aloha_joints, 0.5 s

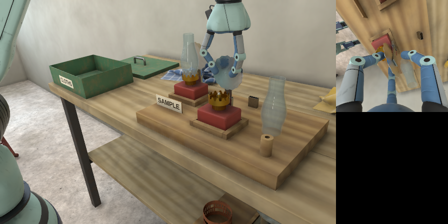R joints 12 15 84 3 70 33, 490 -96 179, 0 1 -100, 70 -72 -1, 39, tips 0 -26 146, 27 16 146, -23 12 146. Torso joints 144. Base. Camera 47 -516 370, 48 76 -44, 82 -56 -8
[0.208, 0.253, 1.464, 0.055, 1.228, 0.577, 0.28, 0.000, -0.026, 0.146, 0.027, 0.016, 0.146, -0.023, 0.012, 0.146, 0.144, 0.000, 0.000, 0.000]

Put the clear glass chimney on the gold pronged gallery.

[0.203, 0.245, 1.425, 0.041, 1.278, 0.588, 0.33, 0.000, -0.031, 0.146, 0.028, 0.016, 0.147, -0.027, 0.016, 0.147, 0.144, 0.000, 0.000, 0.000]
